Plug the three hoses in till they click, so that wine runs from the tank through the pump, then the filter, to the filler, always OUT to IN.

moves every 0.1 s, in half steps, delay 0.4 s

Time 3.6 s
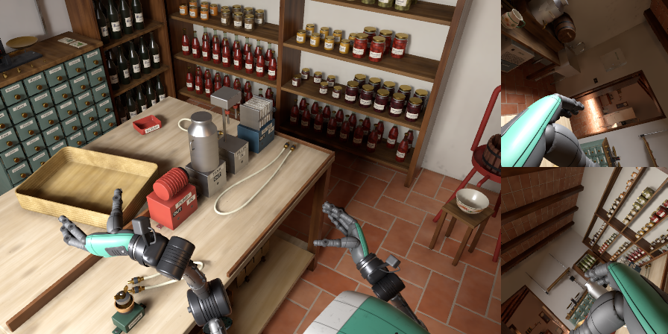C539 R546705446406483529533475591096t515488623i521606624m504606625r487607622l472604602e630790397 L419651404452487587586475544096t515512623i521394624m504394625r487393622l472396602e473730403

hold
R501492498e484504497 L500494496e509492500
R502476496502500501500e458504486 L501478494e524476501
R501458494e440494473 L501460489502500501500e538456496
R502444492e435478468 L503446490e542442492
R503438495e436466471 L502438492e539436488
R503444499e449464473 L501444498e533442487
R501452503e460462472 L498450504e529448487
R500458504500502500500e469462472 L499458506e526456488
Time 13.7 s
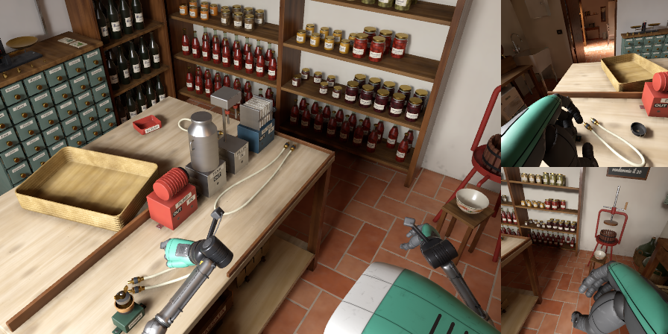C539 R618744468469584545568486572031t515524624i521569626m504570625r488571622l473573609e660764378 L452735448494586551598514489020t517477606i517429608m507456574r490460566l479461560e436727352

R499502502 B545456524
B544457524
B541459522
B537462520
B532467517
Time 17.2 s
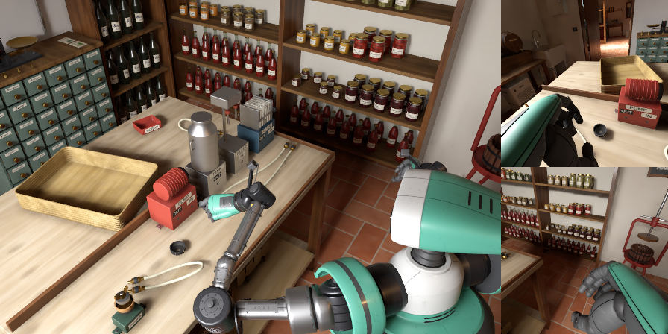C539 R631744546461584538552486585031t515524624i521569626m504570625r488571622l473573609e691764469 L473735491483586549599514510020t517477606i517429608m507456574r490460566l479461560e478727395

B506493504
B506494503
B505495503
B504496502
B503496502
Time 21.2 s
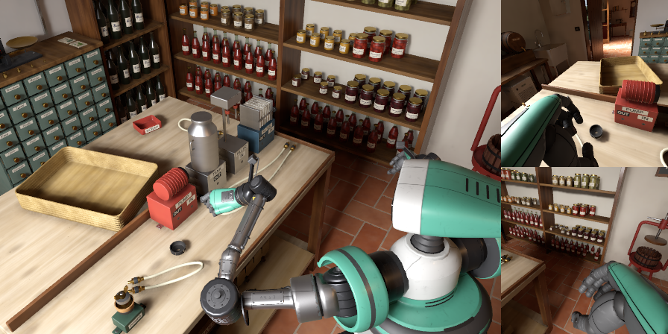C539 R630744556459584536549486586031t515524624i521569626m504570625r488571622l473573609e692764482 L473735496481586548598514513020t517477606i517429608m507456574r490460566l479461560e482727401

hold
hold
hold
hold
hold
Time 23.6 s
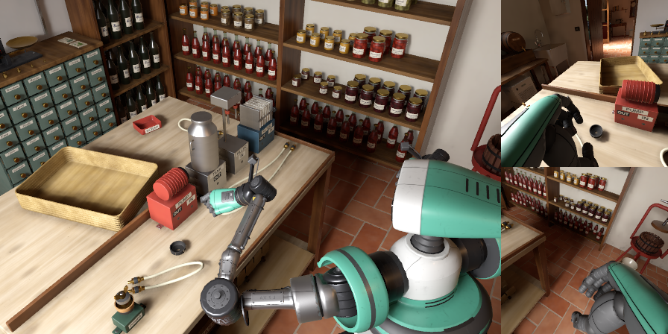C539 R635749543463592510542508590031t515524624i521570626m504570625r488570622l473573609e697760482 L473735497482586548598514513020t517477606i517429608m507456574r490460566l479461560e482727401

R519520453468492493500e533458492
R514516462474492494500e529462492
R512512470479494497500e523464494
R506506483487496498500e515476496
R504502493494498499500
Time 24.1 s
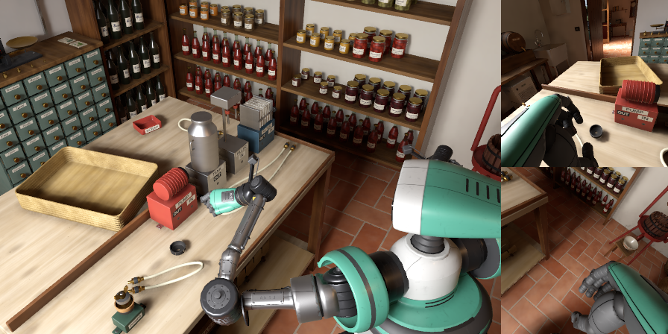C539 R640754530469593480537531587031t515524624i521570626m504570625r488570622l473573609e708748481 L473735497482586548598514513020t517477606i517429608m507456574r490460566l479461560e482727401

R500500500
hold
hold
B499503500
B498512501
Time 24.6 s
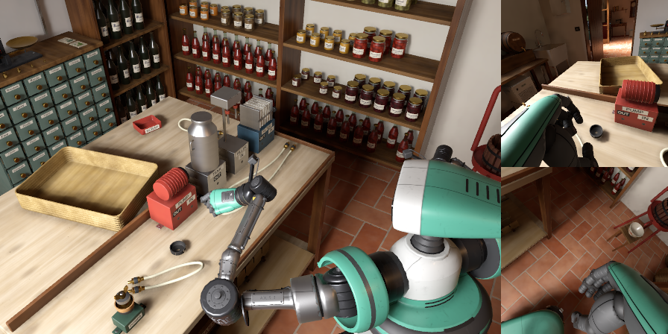C539 R643757523473589464534544583031t515524624i521570626m504570625r488570622l473573609e713741479 L473735497482586548598514513020t517477606i517429608m507456574r490460566l479461560e482727401

B496524502
B494537504
B492545504
B492550505
B492548504
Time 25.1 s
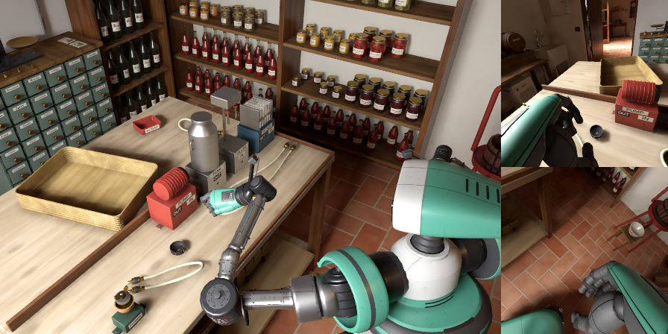C539 R642758522473589464534544583031t515524624i521570626m504570625r488570622l473573609e712741479 L472735496481586548598514513020t517477606i517429608m507456574r490460566l479461560e480727400

B493543504
B494533503
B496521502
B499509502
B505503505
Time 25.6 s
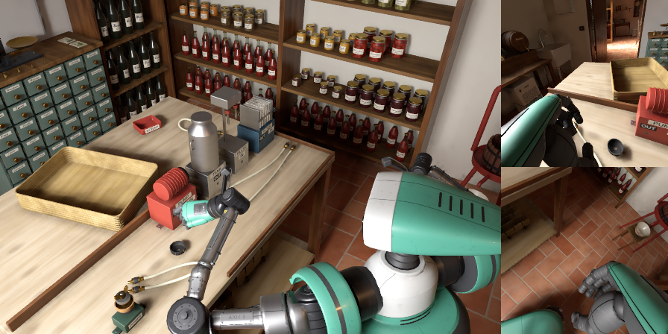C539 R620757511474590464533543584031t515524624i521570626m504570625r488570622l473573609e692741469 L451735482481586548598514515020t517477606i517429608m507456574r490460566l479461560e462727386

B513503512
B521507519
B529511526
B535514531
B539515535
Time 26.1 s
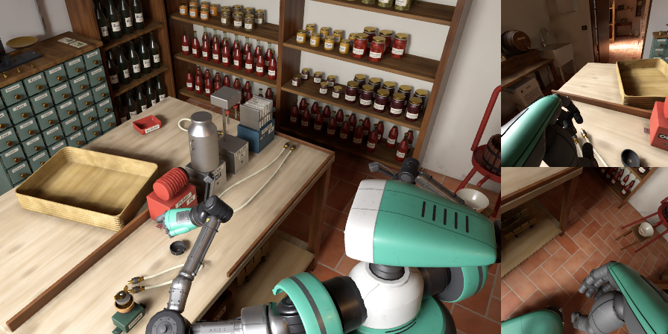C539 R611757506474590464532543584031t515524624i521570626m504570625r488570622l473573609e683741465 L442735475480586548598514516020t517477606i517429608m507456574r490460566l479461560e453727380

B541516538
B542516539
B541515538
R498498499 B538514534
B533512530
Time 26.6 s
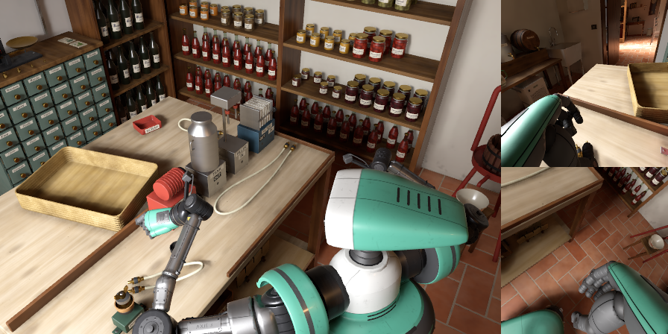C539 R587757521478589461523543587031t515524624i521570626m504570625r488570622l473573609e659741490 L422735474476586545596514526020t517477606i517429608m507456574r490460566l479461560e442727379

B527510525
B519507519
B511504511
B504500504
B502495501
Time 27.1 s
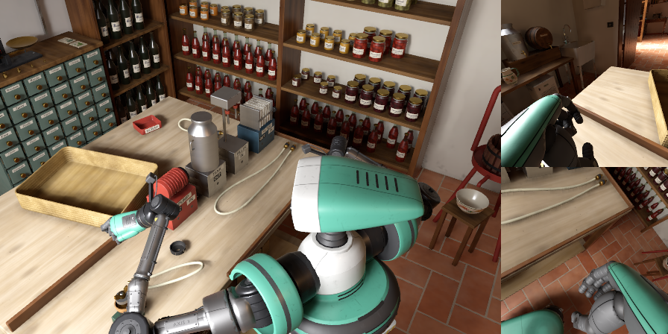C539 R559757535483589459514544589031t515524624i521570626m504570625r488570622l473573609e638741509 L400735469471586542592514536020t517477606i517429608m507456574r490460566l479461560e432727377

B503489501
B505481502
B507474503
B509467504
B511462505
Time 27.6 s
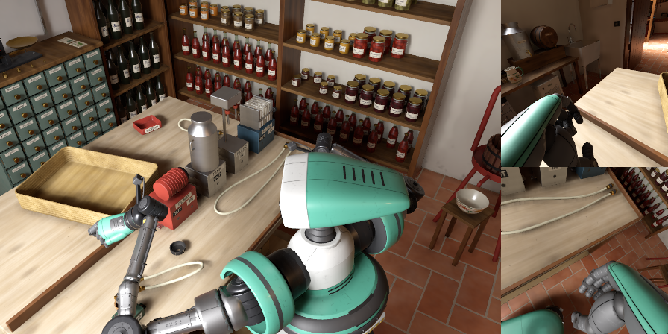C539 R551757538484590459510543590031t515524624i521570626m504570625r488570622l473573609e631741517 L395735466469586541591514540020t517477606i517429608m507456574r490460566l479461560e430727377

B512456506
B513450507
B515445507
B517440508
B518436508
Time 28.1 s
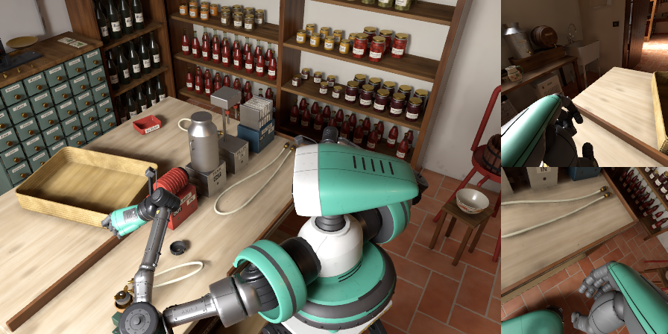C539 R557757549484590458509543590031t515524624i521570626m504570625r488570622l473573609e637741528 L402735476469586541590514541020t517477606i517429608m507456574r490460566l479461560e438727386

B518432509
B519429509
B520427510
B521425510
B521424510
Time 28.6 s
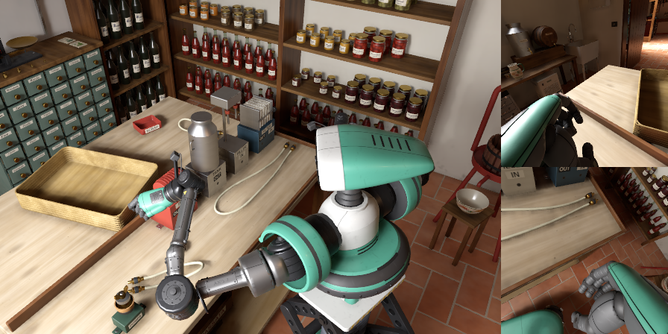C539 R571757573486590458507543590031t515524624i521570626m504570625r488570622l473573609e651741553 L418735495468586540589514543020t517477606i517429608m507456574r490460566l479461560e456727407

B521423510
B521423510
B521424510
B521426509
B520428509
